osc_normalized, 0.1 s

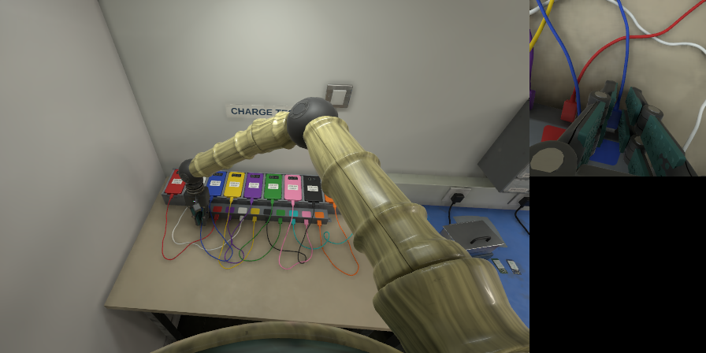R 773 111 841, -13 2 -99, 26 97 -1, 14. Base. Camera 127 -16 1676, 70 -14 -70, -19 -98 0

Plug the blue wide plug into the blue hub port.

[0.008, -0.002, 0.002, 0.000, 0.000, 0.000, 0.86, -0.002, 0.000, 0.000]
